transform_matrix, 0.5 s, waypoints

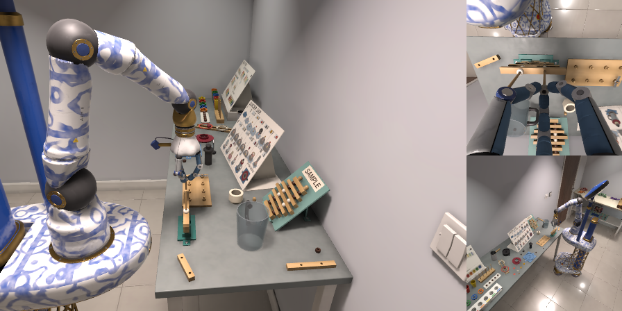R 336 185 188, 0 -1 -100, 49 87 -1, 12, tips 0 -14 146, 13 7 146, -12 7 146. Base. Camera 340 -676 701, 15 88 -45, 99 -14 5
matrix: -0.871 0.492 0.002 0.336 0.492 0.871 -0.008 0.185 -0.006 -0.006 -1.000 0.188; gripper: 0.012; thumb: 0.000 -0.014 0.146; index: 0.013 0.007 0.146; middle: -0.012 0.007 0.146
base: 0.000 0.000 0.000

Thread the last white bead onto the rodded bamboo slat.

matrix: -0.871 0.492 0.003 0.336 0.492 0.871 -0.008 0.185 -0.007 -0.005 -1.000 0.144; gripper: 0.000; thumb: 0.000 -0.006 0.143; index: 0.002 0.002 0.140; middle: -0.002 0.000 0.140
